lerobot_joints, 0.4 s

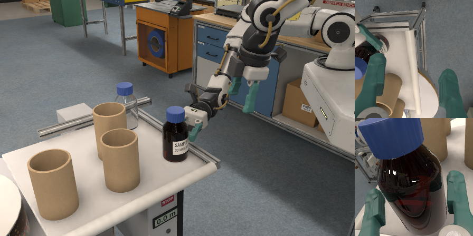R joints 34 86 50 102 99 32 -11, 514 69 1065, 48 87 -14, 88 -48 0, 72. L joints 13 -6 15 134 9 42 -159, 366 151 1209, 15 -9 -98, -41 90 -14, 62. Torso joints 848. Camera 431 834 1516, 10 -88 -47, -99 -12 0
{"right_j1.pos": 34.2, "right_j2.pos": 86.0, "right_j3.pos": 50.4, "right_j4.pos": 102.2, "right_j5.pos": 98.5, "right_j6.pos": 32.3, "right_j7.pos": -10.5, "right_grip.pos": 100, "left_j1.pos": 12.9, "left_j2.pos": -5.7, "left_j3.pos": 14.9, "left_j4.pos": 134.4, "left_j5.pos": 9.0, "left_j6.pos": 42.3, "left_j7.pos": -159.3, "left_grip.pos": 86, "t1.pos": 847.8}

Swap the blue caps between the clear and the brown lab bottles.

{"right_j1.pos": 43.5, "right_j2.pos": 81.7, "right_j3.pos": 47.5, "right_j4.pos": 105.9, "right_j5.pos": 93.9, "right_j6.pos": 35.3, "right_j7.pos": -5.5, "right_grip.pos": 100, "left_j1.pos": 12.9, "left_j2.pos": -5.6, "left_j3.pos": 14.9, "left_j4.pos": 134.2, "left_j5.pos": 8.9, "left_j6.pos": 42.3, "left_j7.pos": -159.3, "left_grip.pos": 86, "t1.pos": 847.8}
